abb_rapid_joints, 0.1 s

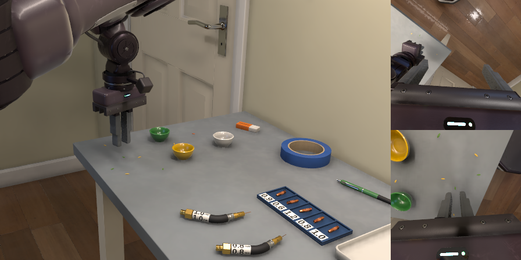R joints 101 4 -119 62 -70 22 76, 581 -41 45, 0 0 -100, -96 28 0, 15. L joints 141 14 -130 83 -75 51 147, 529 125 293, 0 0 -100, 0 100 0, 110. Torso joints 661. Camera -202 -575 452, 84 38 -38, 42 -91 3
T_ROB_R: MoveAbsJ [101.0,4.3,-118.7,62.5,-69.6,22.2,75.7], vmax, fine, tool0;
T_ROB_R: g_MoveTo 15.5;
T_ROB_L: MoveAbsJ [140.9,14.4,-130.3,82.6,-75.0,51.0,147.0], vmax, fine, tool0;
T_ROB_L: g_MoveTo 110.0;
Set_torso [660.8];

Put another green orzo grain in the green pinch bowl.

T_ROB_R: MoveAbsJ [100.6,4.3,-118.7,62.4,-69.4,21.9,75.8], vmax, fine, tool0;
